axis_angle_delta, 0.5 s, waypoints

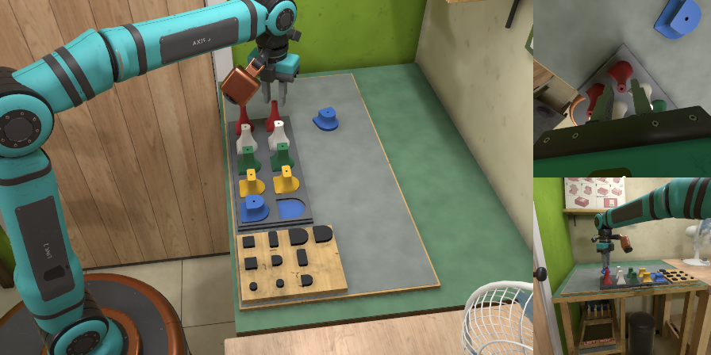R 593 351 108, 0 0 -100, 88 -47 0, 28. Base. Camera 520 -623 823, 3 70 -71, 100 -8 -4

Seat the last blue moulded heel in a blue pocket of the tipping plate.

position: 9.4 0.8 0.4; rotation: 0.00 0.00 1.00 33.4; gripper: 5.8
base: 0.0 0.0 0.0
